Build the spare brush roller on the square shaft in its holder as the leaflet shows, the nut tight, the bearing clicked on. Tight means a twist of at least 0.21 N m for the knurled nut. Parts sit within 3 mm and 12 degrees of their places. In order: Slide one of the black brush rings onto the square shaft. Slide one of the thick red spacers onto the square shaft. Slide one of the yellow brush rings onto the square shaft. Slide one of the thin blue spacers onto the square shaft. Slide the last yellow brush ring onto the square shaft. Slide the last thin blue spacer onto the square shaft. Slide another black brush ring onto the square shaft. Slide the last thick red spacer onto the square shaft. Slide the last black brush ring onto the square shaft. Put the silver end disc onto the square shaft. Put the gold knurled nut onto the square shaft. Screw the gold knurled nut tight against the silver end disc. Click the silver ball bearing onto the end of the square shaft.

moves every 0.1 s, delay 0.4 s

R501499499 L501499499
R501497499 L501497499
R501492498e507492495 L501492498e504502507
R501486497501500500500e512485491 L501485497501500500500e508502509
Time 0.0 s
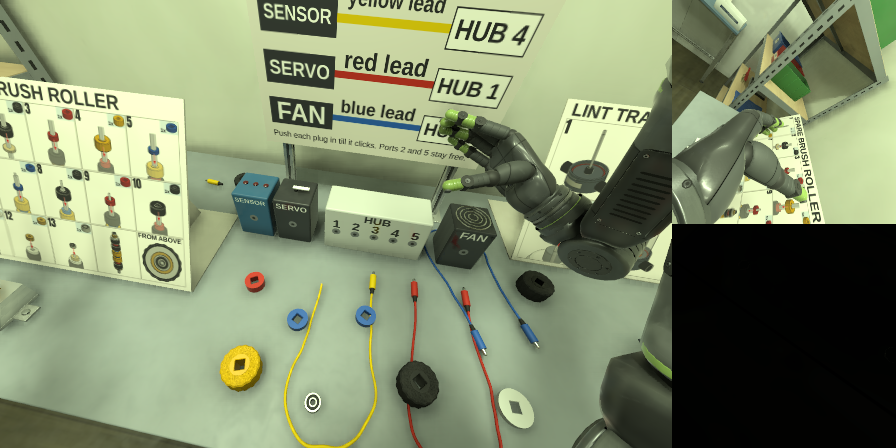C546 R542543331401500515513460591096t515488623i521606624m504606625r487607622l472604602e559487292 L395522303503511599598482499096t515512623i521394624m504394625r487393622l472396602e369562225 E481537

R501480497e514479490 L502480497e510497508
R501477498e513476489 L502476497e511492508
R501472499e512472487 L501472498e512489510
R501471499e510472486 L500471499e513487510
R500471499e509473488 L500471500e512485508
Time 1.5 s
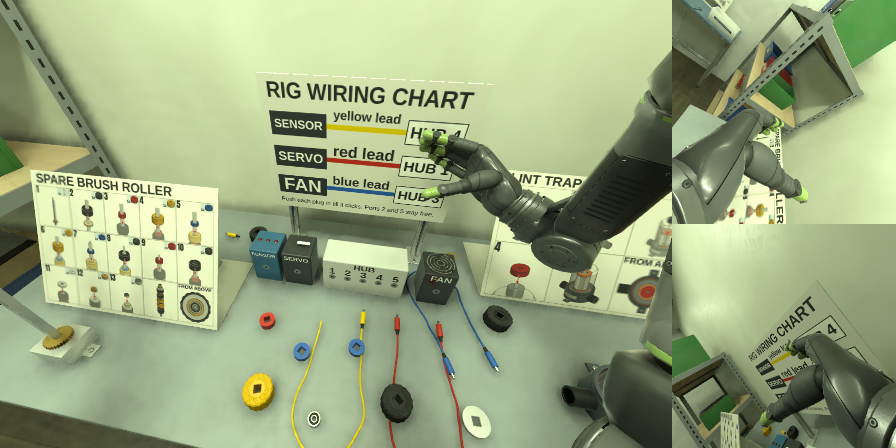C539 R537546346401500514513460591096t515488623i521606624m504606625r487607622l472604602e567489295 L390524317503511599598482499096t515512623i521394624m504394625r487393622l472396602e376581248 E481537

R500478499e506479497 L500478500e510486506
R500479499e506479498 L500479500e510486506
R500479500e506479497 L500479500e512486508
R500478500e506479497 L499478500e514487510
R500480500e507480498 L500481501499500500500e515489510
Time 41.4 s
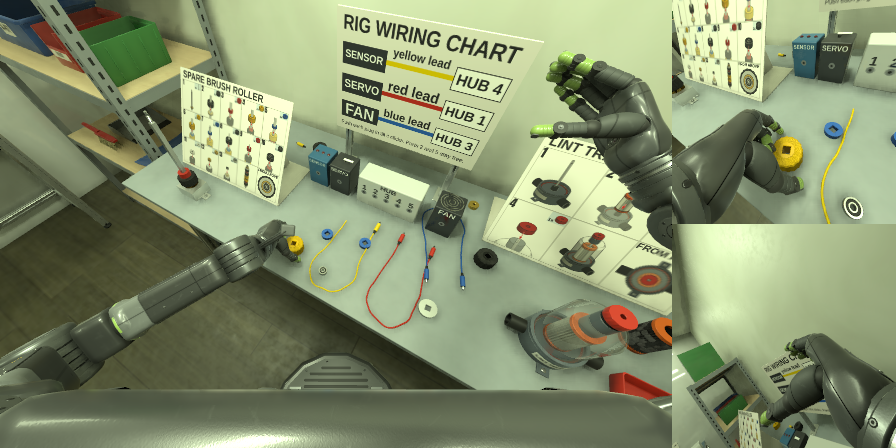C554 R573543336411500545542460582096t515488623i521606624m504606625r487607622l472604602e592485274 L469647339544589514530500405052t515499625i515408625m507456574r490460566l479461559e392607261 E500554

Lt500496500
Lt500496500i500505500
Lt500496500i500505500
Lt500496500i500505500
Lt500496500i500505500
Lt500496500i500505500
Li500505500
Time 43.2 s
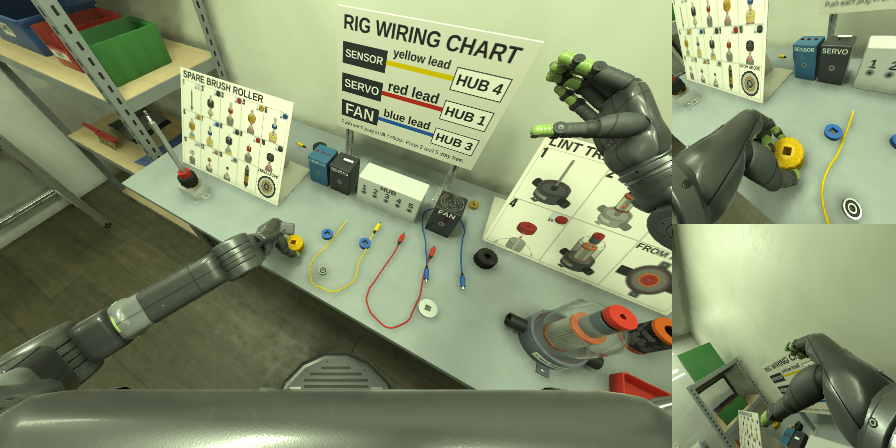C554 R573543336411500545542460582096t515488623i521606624m504606625r487607622l472604602e592485274 L469643339544589514531500405032t515487624i516425625m507456571r490460563l479461557e391606262 E500554

L500483499
Lm500500497r500499497l500499498
hold
Lm500500497l500499498
Lm500499498r499499498
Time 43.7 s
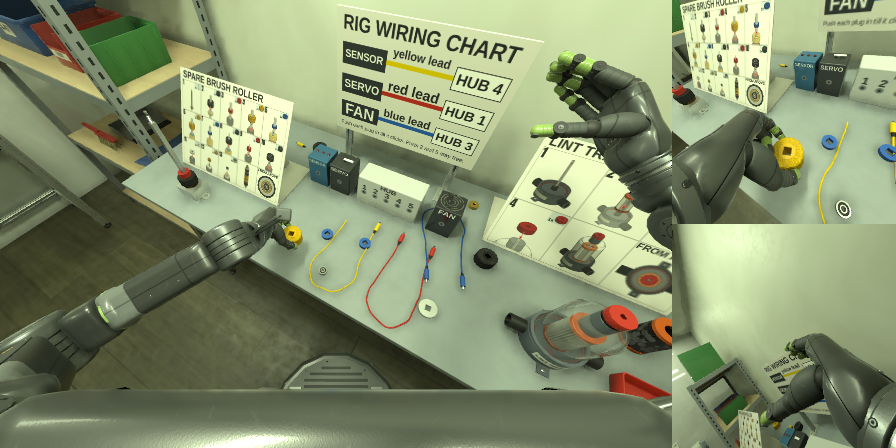C554 R573543336411500545542461582096t515488623i521606624m504606625r487607622l472604602e592485274 L469632339543589514531500405031t515487625i515425625m507456567r490460559l479460554e390603265 E500554

hold
hold
L500500500
Lr500498499
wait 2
L496488503500497499500
L490477507500495498500
L481469515501492498500
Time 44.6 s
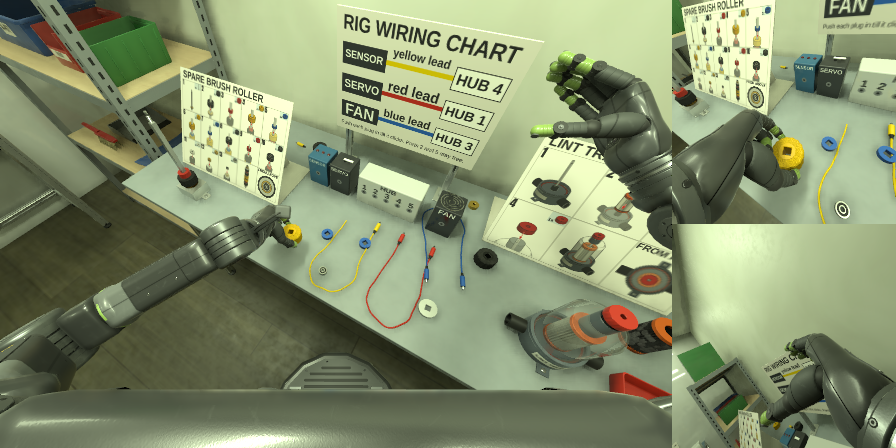C554 R573543336411500545542460582096t515488623i521606624m504606625r487607622l472604602e592485274 L469632339544589514531500405032t515487625i515425625m507455563r490457556l478459551e390603265 E500554

L472469521501490498500
L467469526501488497500e490484508
L464470528501487497500e490483509
L464470529501487498500
L464470528501486499500
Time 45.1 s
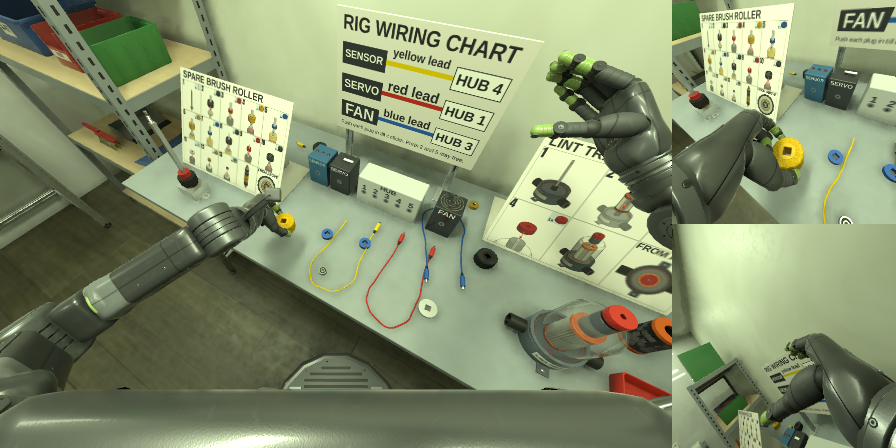C554 R573543336411500545542460582096t515488623i521606624m504606625r487607622l472604602e592485274 L462622344544588519540500408032t515487625i515425625m507455563r490457556l478459551e388600268 E500554

L465469527501486499500
L466468526501485499500
L466466526501484500500
L467466524501483500500
L465466523500483500500
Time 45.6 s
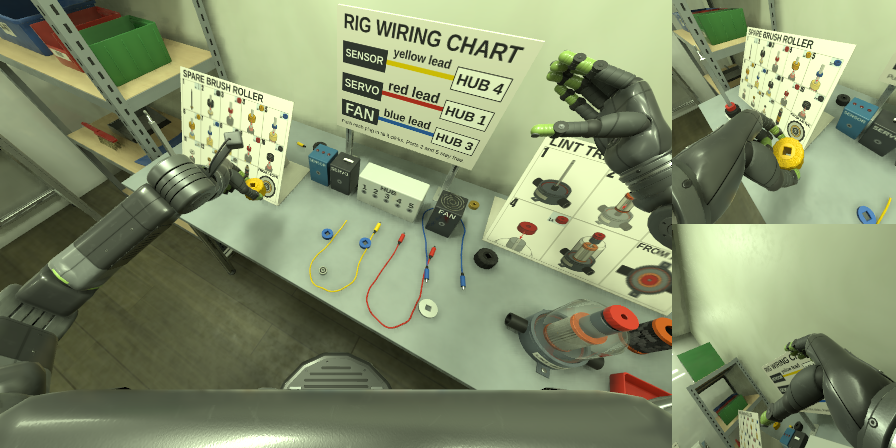C554 R573543336411500545542461582096t515488623i521606624m504606625r487607622l472604602e592485274 L444607359542586531561499420032t515487625i515425625m507455563r490457556l478459551e385592273 E500554

L464467521500482501500e503482519
L461469521500482501500
L460472521499482501500
L458475520498482501500
L456476520498481501500
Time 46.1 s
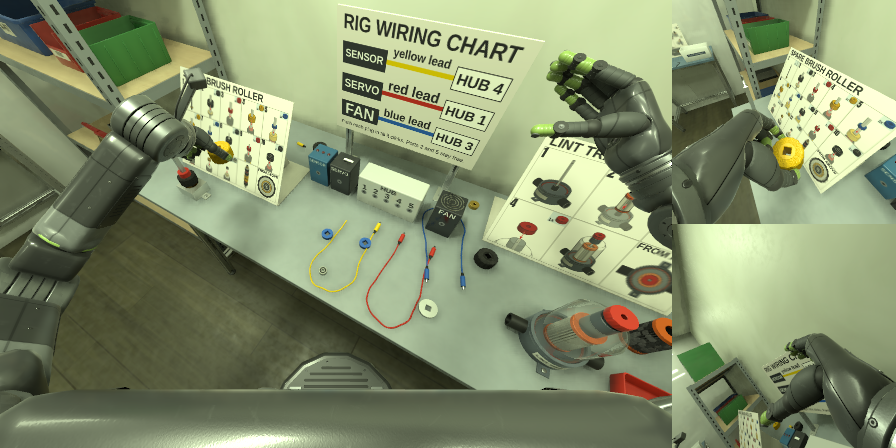C554 R573543336411500545542461582096t515488623i521606624m504606625r487607622l472604602e592485274 L426590372531585542581499441032t515487625i515425625m507455563r490457556l478459551e387585282 E500554

L455480520498481501500
L454483521498481501500
L456486519498482502500
L459489518498484502500e509479516
L467495514499487501500e507483512
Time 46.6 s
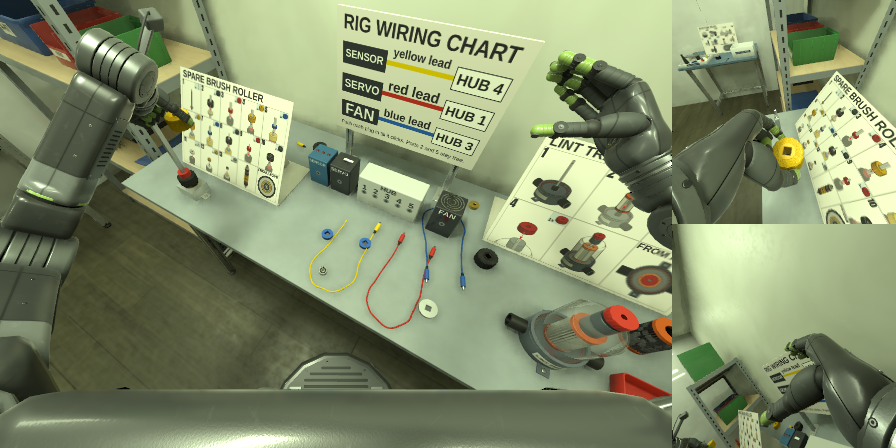C554 R573543336411500545542461582096t515488623i521606624m504606625r487607622l472604602e592485274 L403578383516587547596499471032t515487625i515425625m507455563r490457556l478459551e390576291 E500554

L475500510499490501500
L487502504500494501500
L495500501
hold
hold
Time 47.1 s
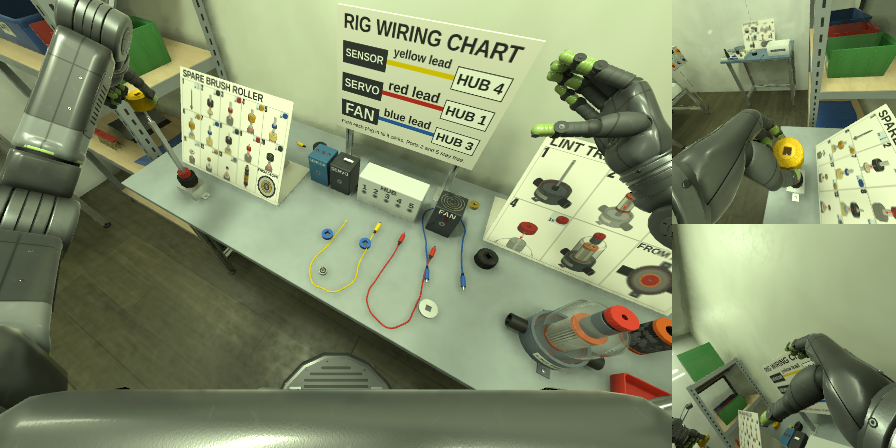C554 R573543336411500545542461582096t515488623i521606624m504606625r487607622l472604602e592485273 L384574391503589545600499496032t515487625i515425625m507455563r490457556l478459551e395567299 E500554

hold
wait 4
L501505498500501500500
L501512498500502500500
L500518498
L500519498
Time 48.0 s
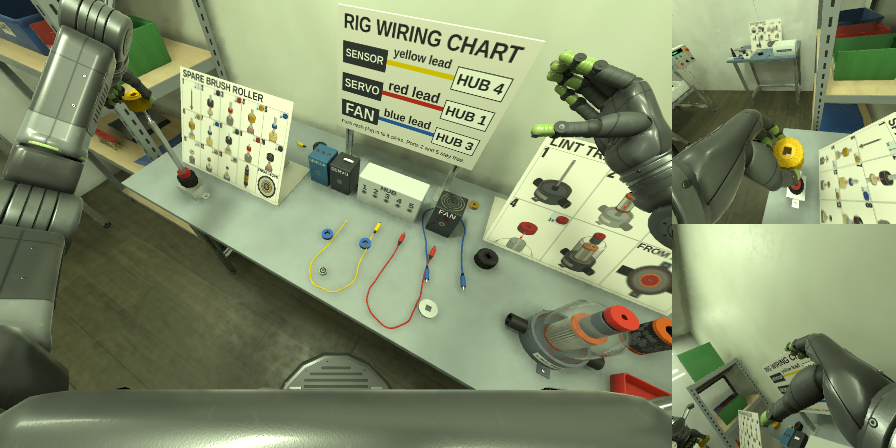C554 R573543336411500545542461582096t515488623i521606624m504606625r487607622l472604602e592485273 L383575392501589546600500498032t515487625i515425625m507455563r490457556l478459551e395567299 E500554

L500517499
L500516499
L500520499
L501529498
L500539498
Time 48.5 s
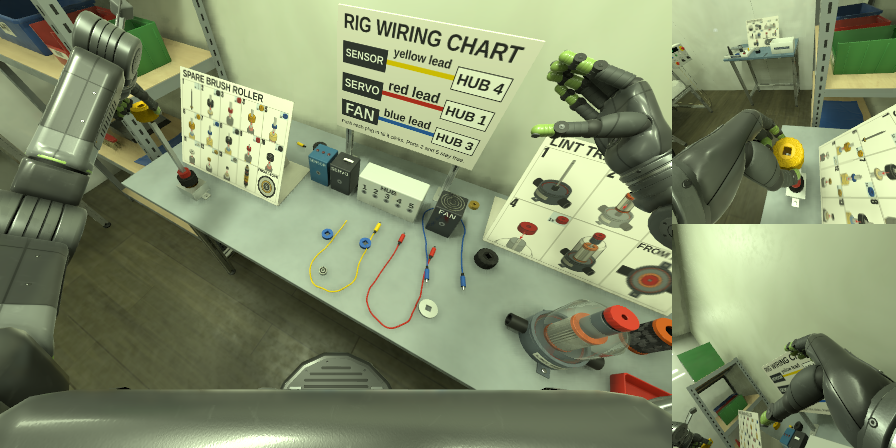C554 R573543336411500545542461582096t515488623i521606624m504606625r487607622l472604602e592485273 L383583392502589546600500496032t515487625i515425625m507455563r490457556l478459551e394572297 E500554

L500545499e500517491
L500548499e501517491
L500549499e503517492
L501549499
L501544499
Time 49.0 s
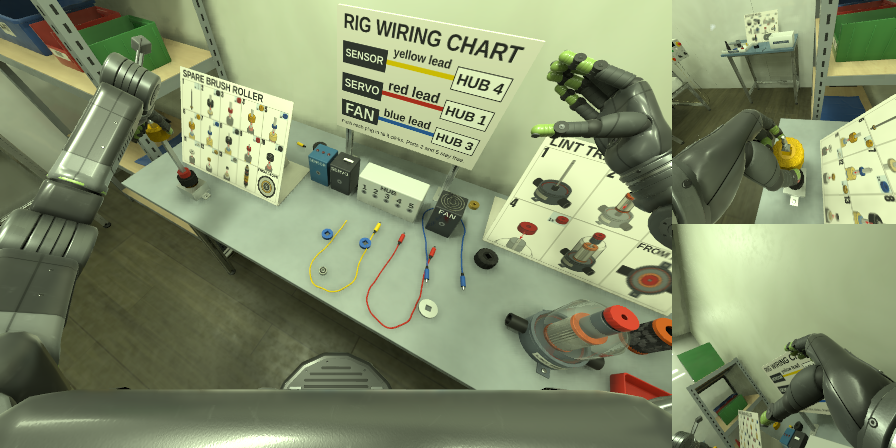C554 R573543336411500545542461582096t515488623i521606624m504606625r487607622l472604602e592485273 L383600392502589546600500496032t515487625i515425625m507455563r490457556l478459551e394579293 E500554

L501532498
L500517498
L500505499
L500501499
hold
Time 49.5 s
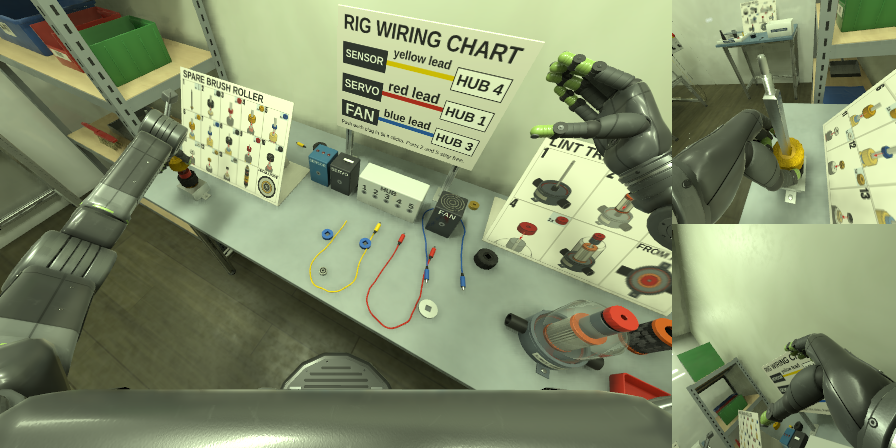C554 R573543336411500545542461582096t515488623i521606624m504606625r487607622l472604602e592485274 L383624392502589546600500496032t515487625i515425625m507455563r490457556l478459551e397588290 E500554

hold
L500500499t499490499i501509499
L500500498t500497500i501503500
Lt500501500i500499500
L500499496t500502500i500499500
L500497489t500502500i500498500
L499493480t500502500i500498500
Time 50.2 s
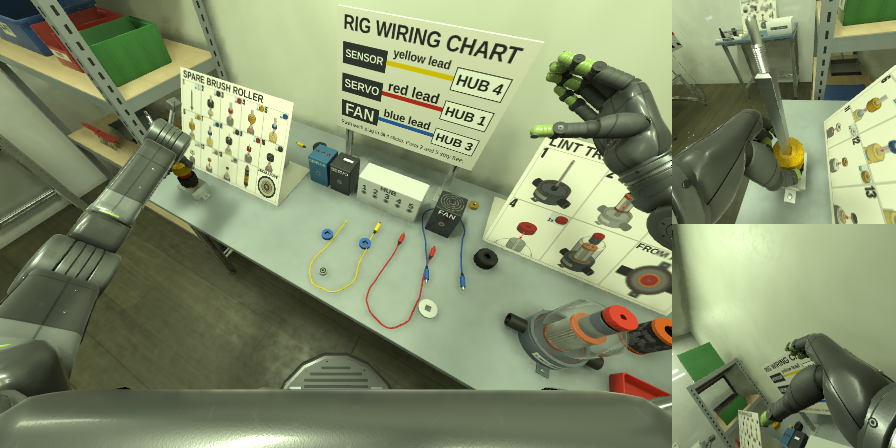C554 R573543336411500545542461582096t515488623i521606624m504606625r487607622l472604602e592485274 L383625392502589546600500496032t515487625i515425625m507455563r490457556l478459551e397588290 E500554

L498489474t500505500i500493500m500500502r500501501l500501501
L498485473t500510500i500488500m500501505r500501502l500501504
L499484475t500510500i500487500m500500506r500502506l500501503e481496483
L499485479t500506500m500500506r500501504l501501506
L500490487m500500506r500502506
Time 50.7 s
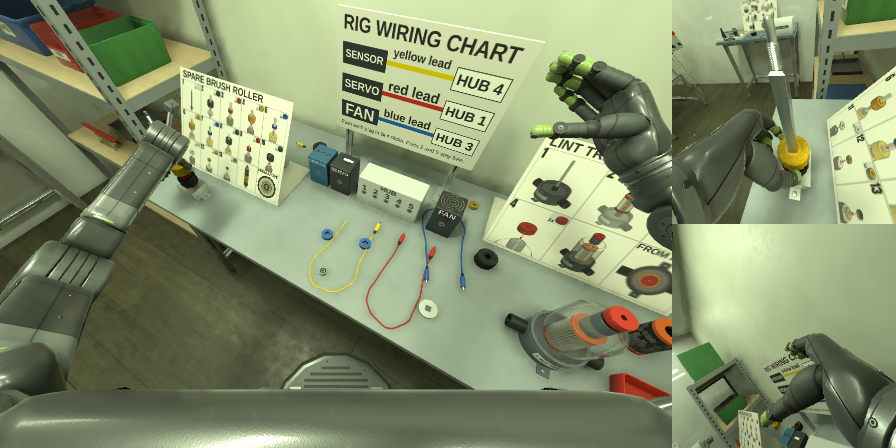C554 R573544336411500545542461582096t515488623i521606624m504606625r487607622l472604602e592485273 L383624386502589546600500496036t516490625i515422626m507455563r490457556l478459551e392590284 E500554

Lr500501505l501501504
Lm500501503l500500502
hold
Lr500500501
Lt500501500i500498500
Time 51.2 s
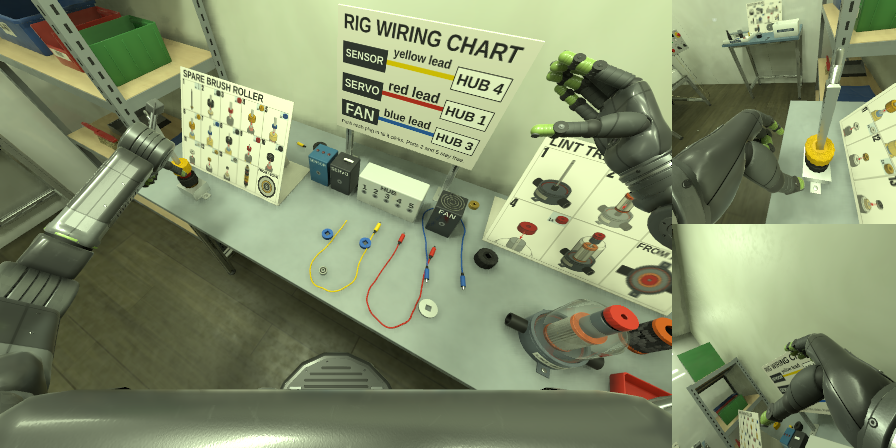C554 R573543336411500545542460582096t515488623i521606624m504606625r487607622l472604602e592485274 L383617377502589546600500496053t516499625i515408626m507456572r490459563l479461558e386588278 E500554

Lt500505500i500493500
Lt500510499i500489499
Lt500511498i500490498
Li500494498
hold
hold
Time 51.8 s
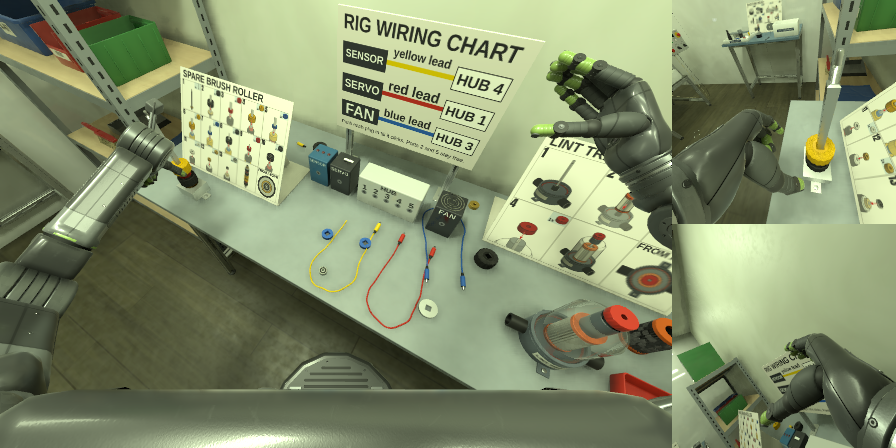C554 R573543336411500545542460582096t515488623i521606624m504606625r487607622l472604602e592485274 L383618377502589546600500496058t515502625i515403626m507457574r490460566l478461559e386588278 E500554

Lt500501500
hold
hold
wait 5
L502498499500501500500t500496501i500499500
L511495496500503500500
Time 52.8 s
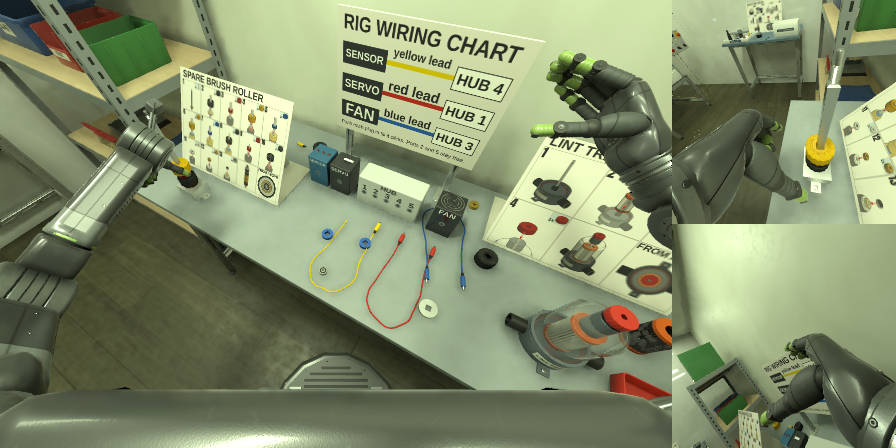C554 R573543336411500545542461582096t515488623i521606624m504606625r487607622l472604602e592485274 L383618377502589546600500496070t515512623i515399625m507457574r490460566l478461559e386588278 E500554

L523493492501506499500t500493501i500502500
L537495487501509499500t500493502i500504501
L546500485501512500500t500484503i500514503m500500498r500500498l501500498
L551504484501513500500t500497500i500504500m499500500r500500501l501500500e501508493
L553506484501513500500t500490501i500510502m500500499r500500499l500500499e503508495
L552506484501513499500t500507498i500494498m500500501r500500501l500500501e505509497
L552507484501513499500t500500499i500499499e507511498
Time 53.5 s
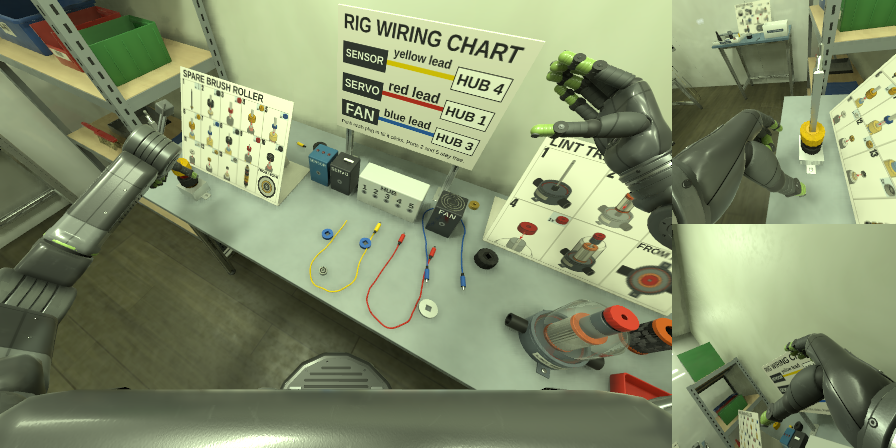C554 R573543336411500545542460582096t515488623i521606624m504606625r487607622l472604602e592485274 L396616373508588546599500484058t515502625i515403626m507457574r490460565l479461559e386590276 E500554

L551507485501513499500i500497498r500500501e509511499
L552508485501513499500t499498499i500503499e512512501
L552509485501512499500t500497499i500503500e514513503
L552510485501512500500t500495496i500506495e516513504
L552510486500512500500t500494493e518513505
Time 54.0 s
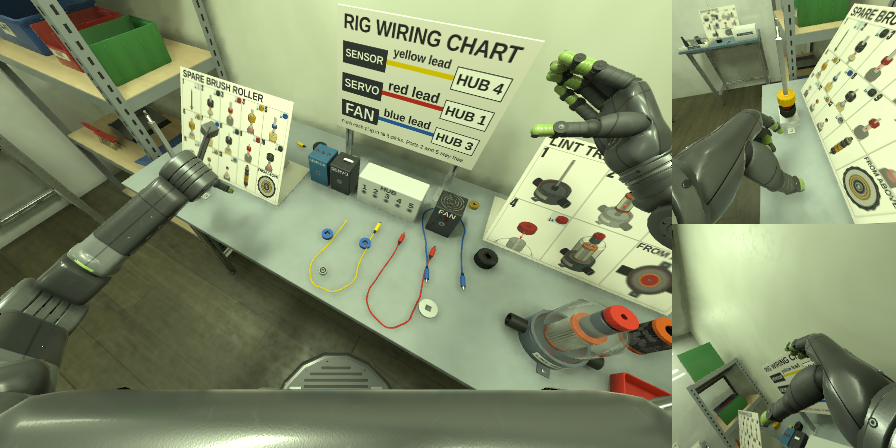C554 R573543336411500545542461582096t515488623i521606624m504606625r487607622l472604602e592485274 L423620365519587545593500462053t516499625i515407626m506457574r490460566l479461559e388595274 E500554

L552511486500512499500t500495493i500505493e520513506
L552512487500511499500t500497494i500504492e521514506
L551513488500511500500t500495491i500504492e523513506
L551513488500511500500t500495491i500504492e525513507
L551514488500510500500t500495492i500504493e526512506
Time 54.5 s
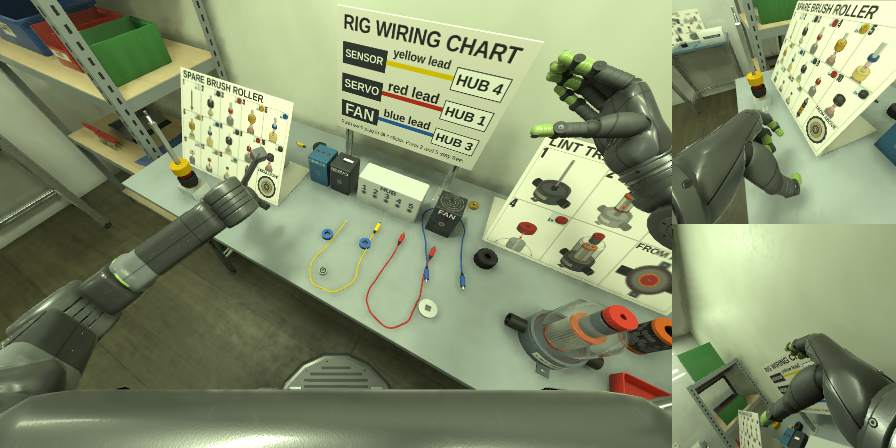C554 R573543336411500545542461582096t515488623i521606624m504606625r487607622l472604602e592485274 L453626357529587540581499442040t516491617i515415619m506457574r490460566l479461559e397602277 E500554

L551514488500510500500t499497500i500503500e528512506
L551514489500510500500t500490499i501509498m500500498r500499498l500500498e530511506
L551515488500510500500t500498499i500502498m500500501r499500500l500500501e531511506
L551515488500509500500t501496498i501503498m500499500r500500499l501500500e532509506
L550515489500508500500t501504499i500497499m500500501r500500501l500500501e533507505
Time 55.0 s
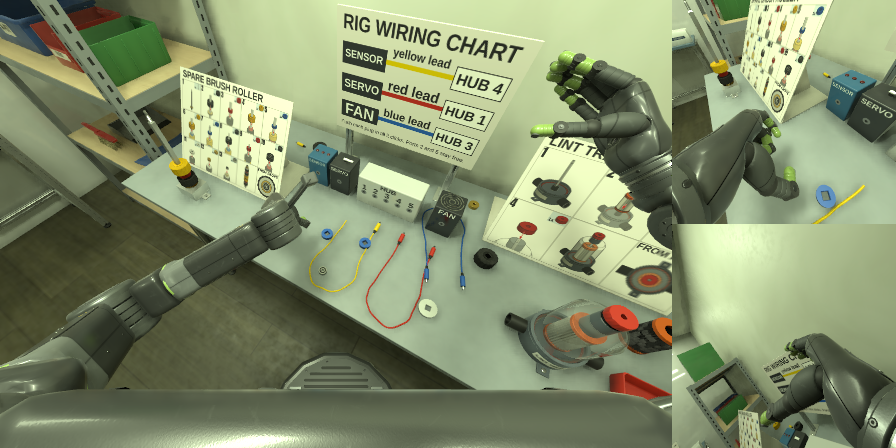C554 R573543336411500545542460582096t515488623i521606624m504606625r487607622l472604602e592485274 L477633352535587535571500429031t516485608i516421609m506457574r490460566l479461559e410609280 E500554

L550517489499508500500t500503499e534507504
L547517489499508500500i500498499e532506502
L543517490500508500500e530505501
L532515492500506500500e523503499
L522514494500504500500e516502499
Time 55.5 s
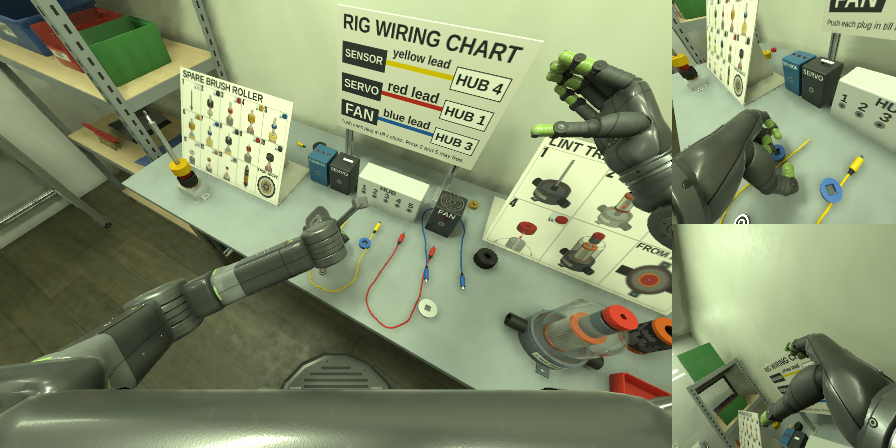C554 R573543336411500545542461582096t515488623i521606624m504606625r487607622l472604602e591485274 L504641346539587528559500419027t516482607i516424608m506456574r490460566l479461559e427613283 E500554

L511508497e508501499
L503502499500501500500
hold
hold
hold
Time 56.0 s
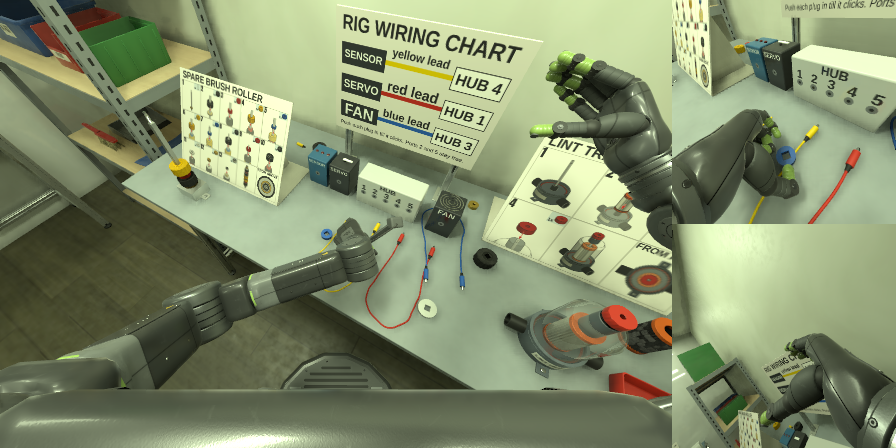C554 R573543336411500545542461582096t515488623i521606624m504606625r487607622l472604602e591485274 L519649343541588524551500414029t516483607i516423607m506457574r490460566l478461559e437615283 E500554

hold
L498499500
hold
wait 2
L499504499
L499508499
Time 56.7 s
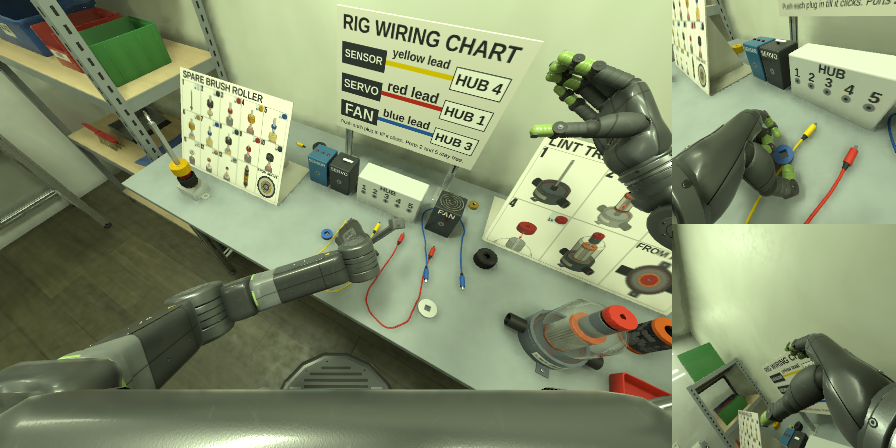C554 R573543336411500545542461582096t515488623i521606624m504606625r487607622l472604602e591485274 L519649343541588524551500414029t516483607i516423607m506457574r490460566l478461559e437614283 E500554

L499509499
L500507499
hold
hold
hold
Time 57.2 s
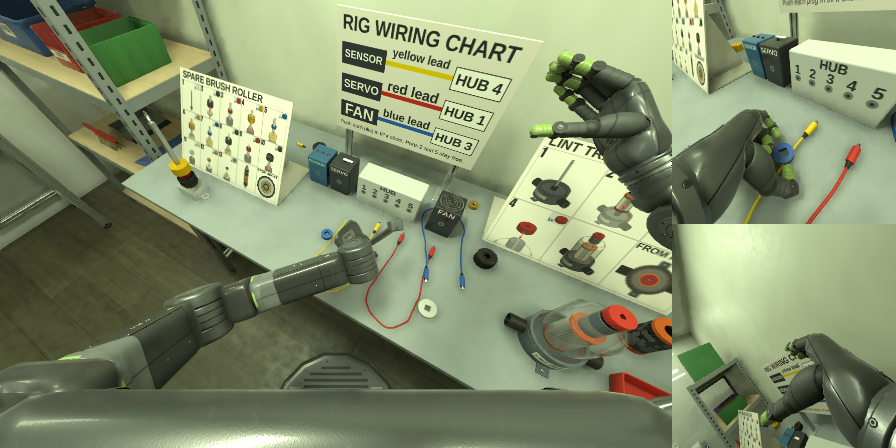C554 R573543336411500545542461582096t515488623i521606624m504606625r487607622l472604602e591485274 L519651343541588524551500414029t516483607i516423607m506457574r490460566l478461559e437615282 E500554

Lt501495500i501505501
Lt501489500i501511501
Lt501488500i501512500
Lt501491500i501512500
Lt500501500i500501499
Lt500503498i501503497m500500499r500500499l501500499
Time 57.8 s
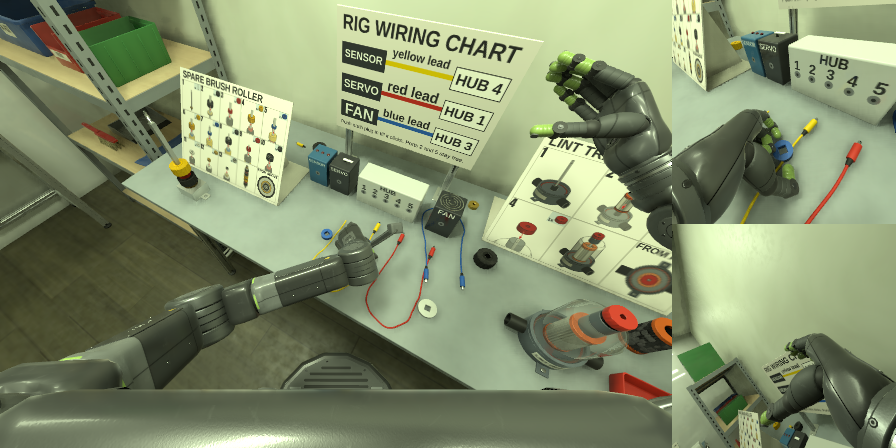C554 R573543336411500545542461582096t515488623i521606624m504606625r487607622l472604602e591485274 L519653343541588524551500414022t516479607i517427608m506457574r490460566l478461559e437615282 E500554

Lt499500497i501505496m500500497r500500497l501500497
Lt500497498
Lt500495499i501506499m500500497r500500497
Lt500494499m500500497r500500497l501500498
L499497500i501507498m500500497l501499498
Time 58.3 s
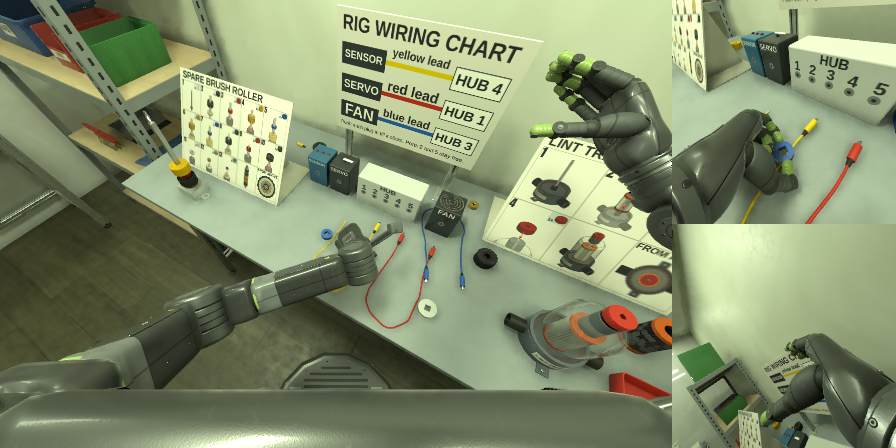C554 R573543336411500545542461582096t515488623i521606624m504606625r487607622l472604602e591485274 L519653343541588524551500414018t517478606i518433607m506457573r490460565l479461558e437615282 E500554

L499493500m500500497r500500497l500500498
L499488500m500500497r500500497l500500498
L499484499
L499481499m500500497r500499497l500499498
L499476500
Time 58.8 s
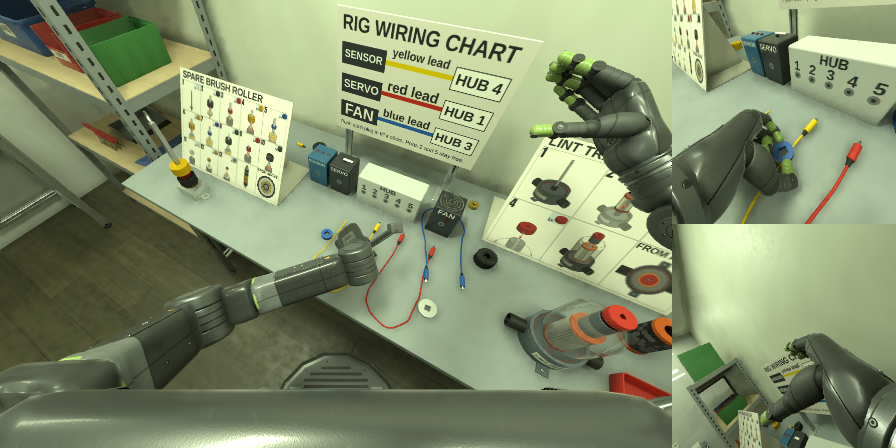C554 R573543336411500545542461582096t515488623i521606624m504606625r487607622l472604602e591485274 L519652343541588524551500414017t517476607i517433608m506457568r490460561l479460555e437615282 E500554

L499475500e500494509
L499477500m500499498r499499499l500499499
L499484499
L499491499
Lr500498499
